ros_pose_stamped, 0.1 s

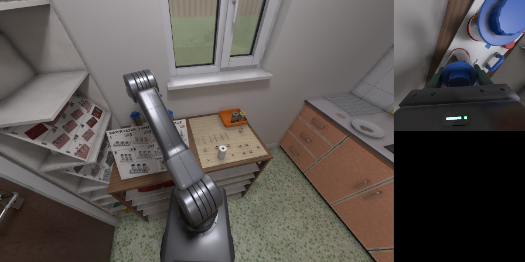R 667 343 135, 0 0 -100, -73 -69 0, 70. Base. Camera -86 4 777, 69 2 -72, 2 -100 0
pose: {position: {x: 0.6670, y: 0.3434, z: 0.1351}, orientation: {x: -0.918, y: 0.396, z: 0.002, w: 0.001}}
gripper: {position: 0.0705}
base: {forward: 0.0000, left: 0.0000, turn_left: 0.000}

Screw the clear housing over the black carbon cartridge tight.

pose: {position: {x: 0.6659, y: 0.3443, z: 0.1350}, orientation: {x: -0.828, y: 0.561, z: 0.002, w: 0.001}}
gripper: {position: 0.0604}
base: {forward: 0.0000, left: 0.0001, turn_left: 0.000}
